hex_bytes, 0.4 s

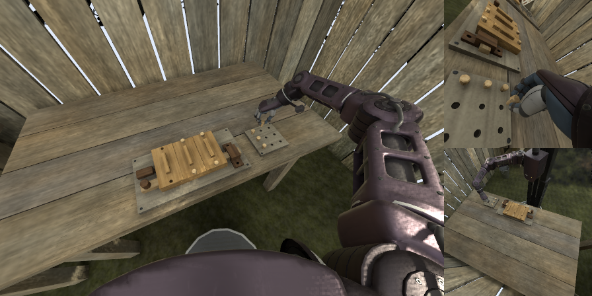R 178 460 466, 0 100 0, -99 0 10, 12, tips 12 27 104, 20 51 105, 5 51 105, -8 34 52, -18 33 47. Base. Camera 536, 0 82 58, 100 0 0

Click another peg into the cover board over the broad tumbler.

A92ADD6718027F86E6FFF80080080080080080080080080080180C7EE7FC80D7F3800800800
